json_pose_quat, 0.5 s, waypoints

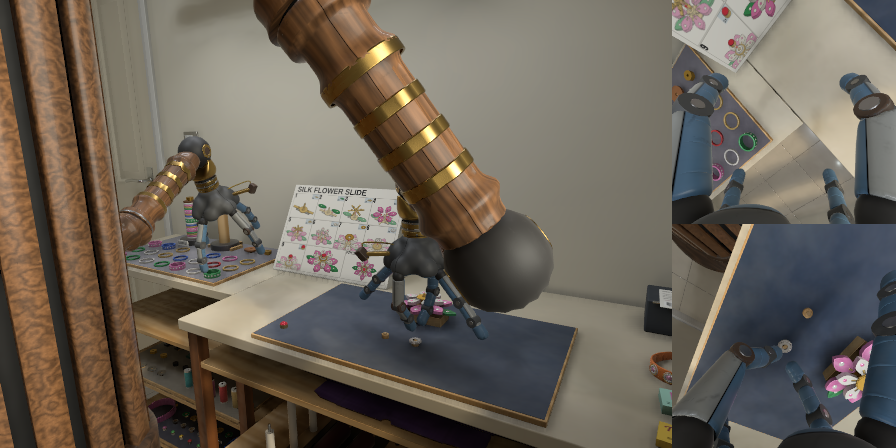R 519 -241 69, 0 0 -100, 97 -22 0, 14, tips 0 -17 179, 146 0 157, 0 17 179, -146 0 157. L 582 354 144, 34 0 -94, 0 -100 0, 195, tips 0 110 179, 110 0 179, 0 -110 179, -110 0 179. Base. Camera -298 -603 470, 81 55 -21, 55 -83 -4
{"right": {"position": [0.519, -0.241, 0.069], "rotation": [0.001, -0.782, -0.624, 0.001], "gripper": 0.014, "thumb": [0.000, -0.017, 0.179], "index": [0.146, 0.000, 0.157], "middle": [0.000, 0.017, 0.179], "ring": [-0.146, 0.000, 0.157]}, "left": {"position": [0.582, 0.354, 0.144], "rotation": [0.001, -0.985, 0.000, -0.173], "gripper": 0.195, "thumb": [0.000, 0.110, 0.179], "index": [0.110, 0.000, 0.179], "middle": [0.000, -0.110, 0.179], "ring": [-0.110, 0.000, 0.179]}, "base": [0.000, 0.000, 0.000]}

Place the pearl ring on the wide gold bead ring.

{"right": {"position": [0.519, -0.239, 0.040], "rotation": [0.001, -0.782, -0.624, -0.001]}}
